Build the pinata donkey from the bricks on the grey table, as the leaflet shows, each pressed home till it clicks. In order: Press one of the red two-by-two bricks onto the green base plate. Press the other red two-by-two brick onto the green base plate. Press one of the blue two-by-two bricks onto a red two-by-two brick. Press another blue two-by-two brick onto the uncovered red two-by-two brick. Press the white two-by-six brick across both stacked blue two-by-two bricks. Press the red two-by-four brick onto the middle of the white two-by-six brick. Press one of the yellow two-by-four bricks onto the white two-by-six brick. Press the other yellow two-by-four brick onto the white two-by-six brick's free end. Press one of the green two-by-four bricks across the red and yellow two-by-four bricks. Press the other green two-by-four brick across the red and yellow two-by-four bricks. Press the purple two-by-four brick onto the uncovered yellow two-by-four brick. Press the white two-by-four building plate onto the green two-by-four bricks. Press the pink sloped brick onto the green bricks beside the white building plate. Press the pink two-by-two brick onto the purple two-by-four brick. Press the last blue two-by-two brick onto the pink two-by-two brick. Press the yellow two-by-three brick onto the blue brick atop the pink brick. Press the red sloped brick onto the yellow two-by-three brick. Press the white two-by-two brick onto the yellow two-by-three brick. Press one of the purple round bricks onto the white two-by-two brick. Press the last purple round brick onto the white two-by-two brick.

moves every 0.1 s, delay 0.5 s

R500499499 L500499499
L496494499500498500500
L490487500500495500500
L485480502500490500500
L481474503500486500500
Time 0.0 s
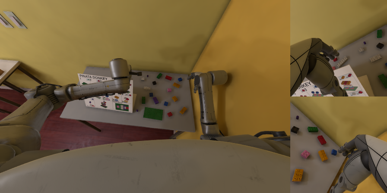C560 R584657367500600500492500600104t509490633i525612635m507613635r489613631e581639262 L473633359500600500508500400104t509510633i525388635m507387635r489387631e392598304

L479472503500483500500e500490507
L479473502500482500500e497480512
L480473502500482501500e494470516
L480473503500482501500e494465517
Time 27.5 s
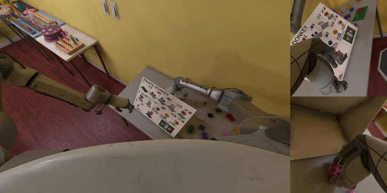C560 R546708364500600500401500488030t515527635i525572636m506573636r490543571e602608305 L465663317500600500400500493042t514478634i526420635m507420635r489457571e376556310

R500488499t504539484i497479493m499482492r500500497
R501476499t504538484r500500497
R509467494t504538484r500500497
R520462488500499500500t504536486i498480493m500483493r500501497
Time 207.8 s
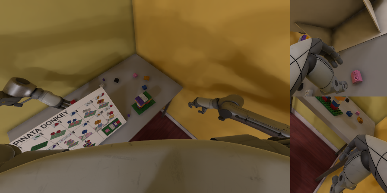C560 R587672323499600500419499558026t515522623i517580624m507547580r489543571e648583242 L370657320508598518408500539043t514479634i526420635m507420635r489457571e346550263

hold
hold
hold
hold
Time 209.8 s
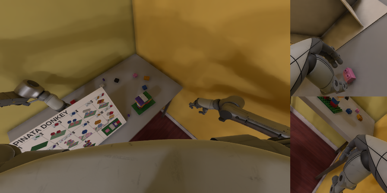C560 R588673323500600500419500559026t515522623i517580624m507547580r489543571e648583241 L370667319513598518418500558043t514479634i526420635m507420635r489457571e349558269

hold
L500500499t501497500i500503500m500503500
L500501499t501493500i500506500m500506500
Lt502490500i500509500m500509500
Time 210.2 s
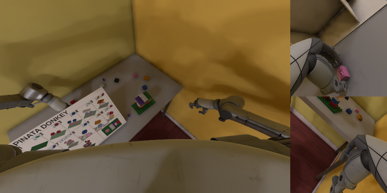C560 R588673323500600500419500559026t515522623i517580624m507547580r489543571e648583241 L370672319513597518418501558043t514479634i526420635m507420635r489457571e350562270

Lt501493500i500507500
Lt500492498i499504499m500504499r500500499
Lt502478493i498509497m499509496r500500497
Lt504465486i498516495m499515493
Lt504465486i498517495m499516493r500500497
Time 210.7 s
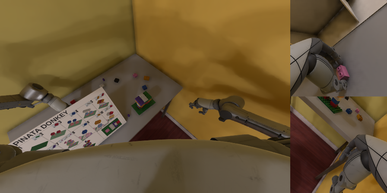C560 R588673323500600500419500559026t515522623i517580624m507547580r489543571e648583241 L370673319513598518418500558035t514475634i526424635m507424635r489457571e350562270

L501497499t504465486i498519494m500518493r500500497
L501488499t503465486r500500497
L501476499t503465486r500500497
L502461500t503465485r500499497
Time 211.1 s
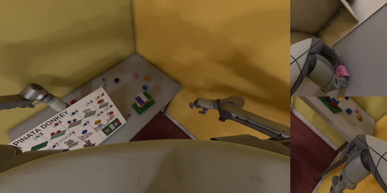C560 R588673323500600500419500559026t515522623i517580624m507547580r489543571e648583241 L370673319513598518418500558026t515470633i525427635m506427635r489457569e350562270

L503450500t503465485r500499497
L507445499t503465485r500499497
L511444500t503465485
L515445501t503465485r500499498
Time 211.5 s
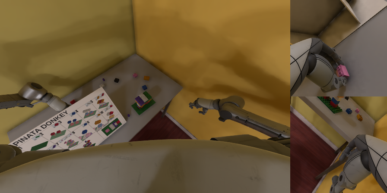C560 R588673323500600500419500559026t515522623i517580624m507547580r489543571e648583241 L370670319513598518418500558025t515469634i526428635m507428635r489457566e349561269

L519446501500501500500t503465485
L525448502t503465485r500498499
L529450503500502499500t503465485e502477496
L534454503499503499500t503465485
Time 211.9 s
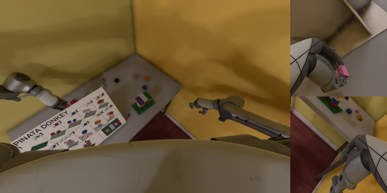C560 R588673323500600500419500559026t515522623i517580624m507547580r489543571e648583241 L372649319512597518418500558025t515469633i526428635m507428635r489456562e347547264

L538457504499503499500t503465485
L542461504500503499500t503465485
L545465504500504499500t503465485
L549470505500504499500t503465485
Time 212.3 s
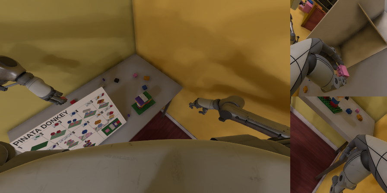C560 R588673323500600500419500559026t515522623i517580624m507547580r489543571e648583241 L381626321512597519419499558025t515469633i526428635m507427635r489454560e346535258

L551475506500504499500t503465485
L553479507500504499500t503465485
L554483507500504499500t503465485e512500536
Re499503498 L555489506500505499500t503465485
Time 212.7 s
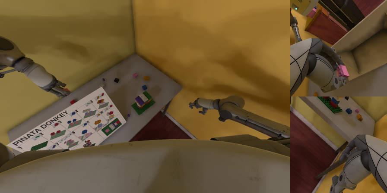C560 R588673323500600500419500559026t515522623i517580624m507547580r489543571e648583241 L397609322513597518422499562025t515469633i526428635m507427635r489453560e347528258

L555493507500505499500t503465485
L556497507500504499500t503465485
L556501508500504499500t503465485
L555506508500504499500t503465485m498519492
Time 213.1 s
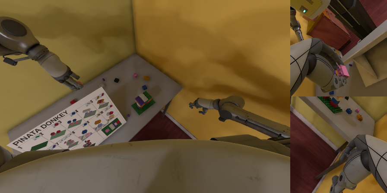C560 R588673323500600500419500559026t515522623i517580624m507547580r489543571e648583241 L419599326514597517425499567025t515469633i526428635m507427635r489453560e349527268

L554510509500504499500t503465485e533508546
L553515509501503499500t503465485
L552519509501503500500t503465485m500518492
L550523509501503500500t503465485
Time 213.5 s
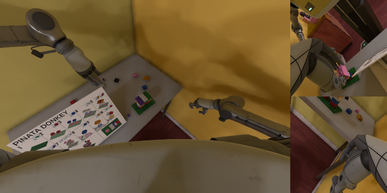C560 R588672323500600500419500559026t515522623i517580624m507547580r489543571e647584241 L443596329515598516430500571025t515469633i526428635m507428635r489453560e357529285

L548527509501503499500t502465485
L545531510501502499500t502465485
L542535510501501499500t502465485
L538540510t502465485
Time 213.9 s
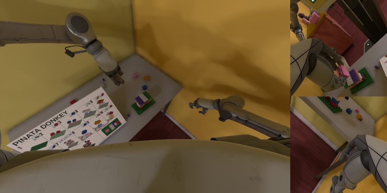C560 R588673322500600500419500559026t515522623i517580624m507547580r489543571e647584240 L466602333516598515434500575025t515469633i526428635m506428635r489453560e370532305

L533543510t502465485
L527546509t502465485
L521547508501500499500t502465485
L512540505t502465485
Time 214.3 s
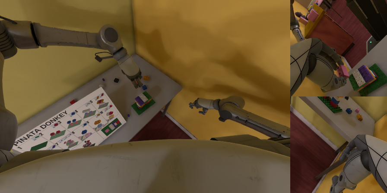C560 R588673322500600500419500559026t515522623i517580624m507547580r489543571e647584240 L487613337517598514437500578025t515469633i526428635m507428635r489453560e388540320

L504530502t502465485
L499517500t502465485
Lt502465485
Lt502465485
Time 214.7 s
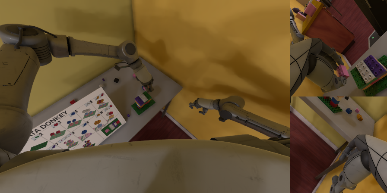C560 R588673322500600500419500559026t515522623i517580624m507547580r489543571e647584240 L501632342517598513437500578025t515469633i526428635m507428635r489453560e403553328

Lt502465485
Lt502465485
Lt502465485
L498499499t502465485
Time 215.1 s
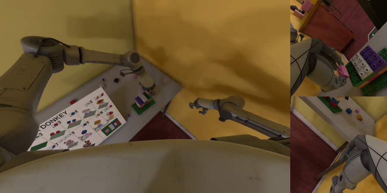C560 R588673322500600500419500559026t515522623i517580624m507547580r489543571e647584240 L503643343517597514438500578025t515469633i526428635m507428635r489453560e408563328

Lt502465485
L498499499t502465485
Lt502465485
Lt501465486
Lt501465486
L499502499500499499500t501465485
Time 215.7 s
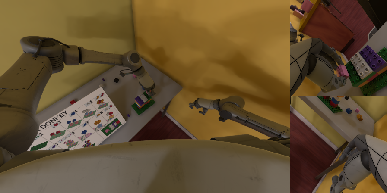C560 R588673322500600500419500559026t515522623i517580624m507547580r489543571e647584240 L503643343517597514437500578025t515469633i526428635m507428635r489453560e408563328

L498507499500498497500t501465485
L498510499500498497500t501465485
L498508499500499498500t501465485
L499504499t501465485
Lt501465485
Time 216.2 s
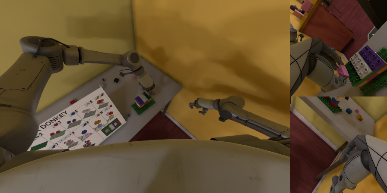C560 R588673322500600500419500559026t515522623i517580624m507547580r489543571e647584240 L503643343518597514437500578025t515469634i526428635m507428635r489453560e408562328

Lt501465485
Lt501465485
Lt501465485
L499500498t501465485
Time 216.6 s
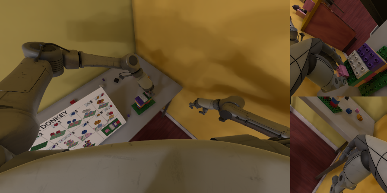C560 R588673322500600500419500559026t515522623i517580624m507547580r489543571e647584240 L503646343521597514436502577025t515469634i526428635m507428635r489453560e406566327

L499498498t501465485
Lt501465485
L500498499t501465485
L500499499t501465485
L500501499t501465485
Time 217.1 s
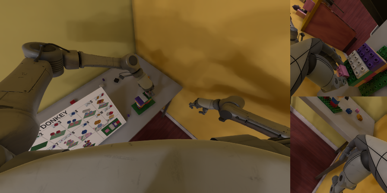C560 R588673322500600500419500559026t515522623i517580624m507547580r489543571e647584240 L503646343521597514436502577025t515469634i526428635m507428635r489453560e406567327

L499502498t501465485
Lt501465485
Lt501465485
L499501499t501465485
Lt501465485
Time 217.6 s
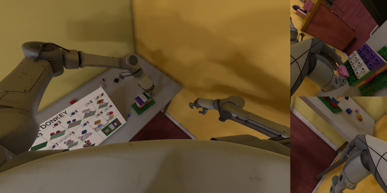C560 R588673322500600500419500559026t515522623i517580624m507547580r489543571e647584240 L503646343520597515436502577025t515469634i526428635m507428635r489453560e406566327

L499501499t501465486
L499503499t500465486
L499505499t500465486
L499506499t500465485
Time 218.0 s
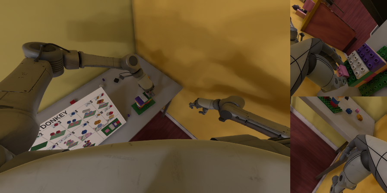C560 R588673322500600500419500559026t515522623i517580624m507547580r489543571e647584240 L503646343520597515436502577025t515469634i526428635m507428635r489453560e406567327

L499506499t500465486
Lt500465485i498517495
Lt500465485
Lt500465485
Lt500465485
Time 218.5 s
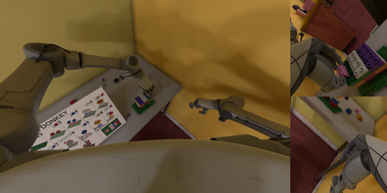C560 R588673322500600500419500559026t515522623i517580624m507547580r489543571e647584240 L503647343521597514436502577025t515469634i526428635m507428635r489453560e406567327

L499504499t499481495i499509498m499509497
L499500499t500500501i500500501m500501500
L499498499t500501500i500499500m500499500
L499498499
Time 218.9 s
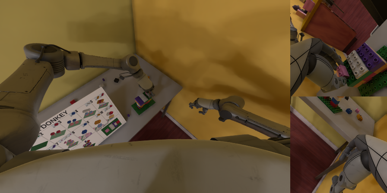C560 R588673323500600500419500559026t515522623i517580624m507547580r489543571e647584241 L503647343521597514436503577025t515470634i526428635m507428635r489453560e406568327

Lt500500499i500499499m500499499
Li500499500
L499493499501500500500t499504500i500495500m500495500
L499483498502500501500t499507500i500493501m500494501r500502505
L493471500502497502500r500503507
L483462503500493501500t499503500i500498500m500498500r500503507
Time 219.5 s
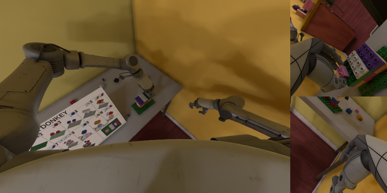C560 R588673322500600500419500559026t515522623i517580624m507547580r489543571e647584240 L503647343520597514436502577030t515472634i526426635m507426635r489453560e406567327

L470462506499489501500i500501500r500501506
L459467506499487501500r500500504
R499499499 L452474506498485501500
L449479505498484501500
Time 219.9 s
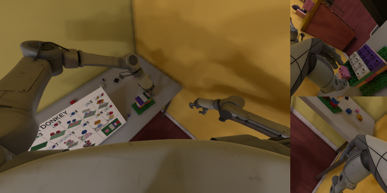C560 R588673322500600500419500559026t515522623i517580624m507547580r489543571e647584240 L503644343520597516436501577037t514475634i526422635m507422635r489454561e406564327

L447483504498483501500r500500501
Re500500502 L446486502498482501500e460481468
L446490500498482501500
L446492499498482501500
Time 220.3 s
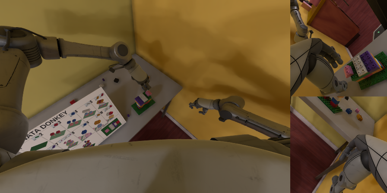C560 R587673322500600500419500559026t515522623i517580624m507547580r489543571e647584240 L491629345515597518425499566042t514479634i526420635m507420635r489457570e393551323

L448494498498481501500
L449495496498481501500
L451497495498482500500
L451498494497482500500
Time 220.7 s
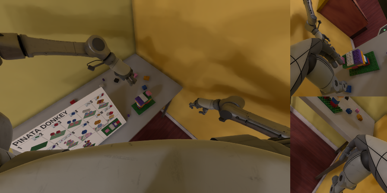C560 R588673322500600500419500559026t515522623i517580624m507547580r489543571e647584240 L469621347510598519411500545042t514479634i526421635m507420635r489456571e375543311

L452499493497481500500
L453500492498481501500
L453502491498481500500
L453502491498481500500
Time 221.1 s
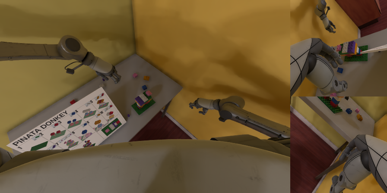C560 R588673322500600500419500559026t515522623i517580624m507547580r489543571e647584240 L447619346503598518402500519042t514479634i526421635m507420635r489456571e361537294

L454503490498482500500
L454503489498482500500
L454504488498481500500
L454505487498481499500
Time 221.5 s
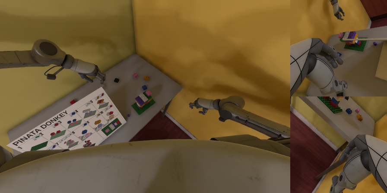C560 R588673322500600500419500559026t515522623i517580624m507547580r489543571e647584241 L426618344499599515400500491042t514479634i526421635m507420635r489456571e352534277

L454506485498481499500
L454506484499481499500
L454507484499481499500
L453508483499482500500
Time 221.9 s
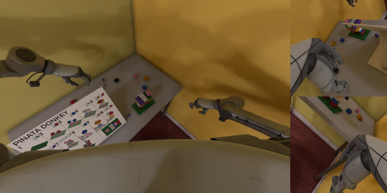C560 R588673323500600500419500559026t515522623i517580624m507547580r489543571e647584241 L406620340496599511407500465042t514479634i526421635m507420635r489456571e347531262

L452509481499482500500
L451510480499481499500
L451510478499481498500
L451511476499482499500
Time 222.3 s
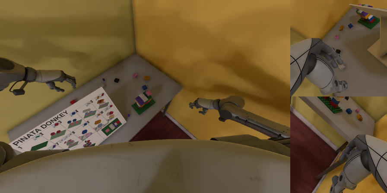C560 R588673323500600500419500559026t515522623i517580624m507547580r489543571e647584241 L386622334496600506420501439042t514479634i526421635m507420635r489456571e345527248

L452512475499483499500
L453514475499484499500
L454514474499485499500
L456514474500486500500
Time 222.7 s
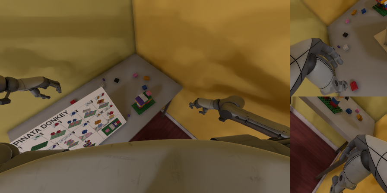C560 R588673323500600500419500559026t515522623i517580624m507547580r489543571e647584241 L366626326496600503440500420042t514479634i526421635m507420635r489456571e346524238

L463513476500489500500
L472510481500492500500
L483506488500495500500
hold
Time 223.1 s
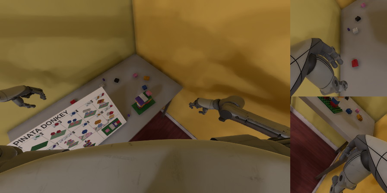C560 R588673323500600500419500559026t515522623i517580624m507547580r489543571e647584241 L345632316499600501462500407042t514479634i526421635m507420635r489456571e347521233

L500500499
hold
hold
hold
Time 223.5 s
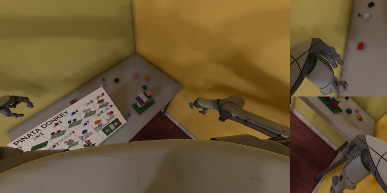C560 R588673323500600500419500559026t515522623i517580624m507547580r489543571e648584241 L329637306500600500479500402042t514479634i526421635m507420635r489456571e347522231

hold
L502499499
L503499499
hold
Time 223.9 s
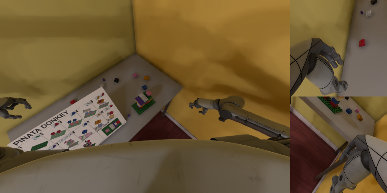C560 R588673323500600500419500559026t515522623i517580624m507547580r489543571e647584241 L327638305500600500480500402042t514479634i526421635m507420635r489456571e347522231

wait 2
Rt500499501i500501502m500500501
Rt499495506i501509508m499501513
Rt496484511i504520512m498514536
Rt495474510i504527509m499546551
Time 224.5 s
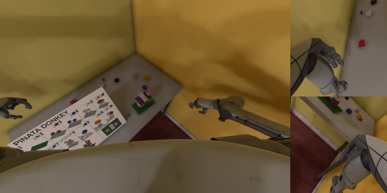C560 R588673323500600500419500559026t515522623i517580624m507547580r489543571e648584241 L327638305500600500480500402042t514479634i526421635m507420635r489456571e347522231

Rt496476505i506522503m501560541
Ri506511499m502546518
Rt499493498i505504499m502527502
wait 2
R495493505t501504500i500498500m500493500
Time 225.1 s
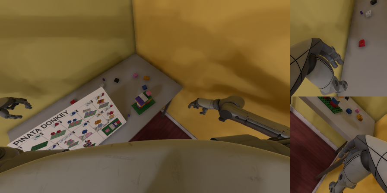C560 R588673323500600500419500559058t511507634i519601636m505560617r489543571e648584241 L327638305500600500480500402042t514479634i526421635m507420635r489456571e347522231

R487486512t501508501i500494500m500488500
R477481522t502511501i500492500m500488500
R469480528t502511500i500493499m500490500
R463481532t502511500i500493499m500490500
